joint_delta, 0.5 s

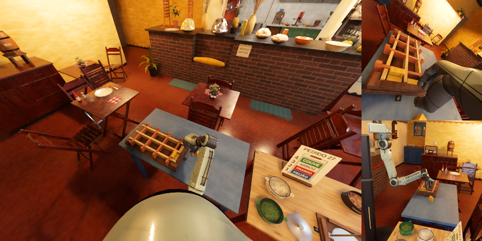R joints 29 9 110 32 -94 -47, 554 -124 130, 3 2 -100, 89 46 3, 30, tips 19 32 148, 30 80 150, 9 81 150, -14 49 79. Torso joints 745. Base. Head -7 46. Camera 110 -10 887, 69 -8 -72, -12 -99 0

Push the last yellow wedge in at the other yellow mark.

R552508462426573587501t500500500i500500500m500501500r500500500
